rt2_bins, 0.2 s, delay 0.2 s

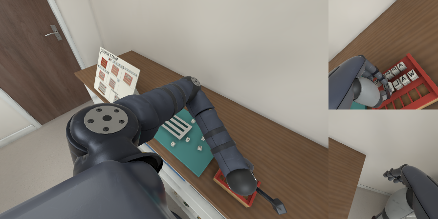R 486 -199 470, 0 0 -100, 100 0 0, 96, tips 15 -12 123, 21 106 124, 4 106 125, -13 107 122, -28 104 102. L 440 70 62, 4 1 -100, -97 -25 -5, 3, tips 17 -34 124, 16 -58 126, 7 -45 63, -11 -43 56, -22 -42 51. Base. Head 59 47. Camera 92 68 652, 35 58 -73, 85 -52 0

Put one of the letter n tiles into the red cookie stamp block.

0 128 128 128 128 128 128 0 128 128 128 128 128 128 128 128 128 128 128 128 128 128 128 128 128 125 128 128 128 255 128 128 128 128 128 128 128 128 128 128 128 128 128 128 128 128 128 128 128 128
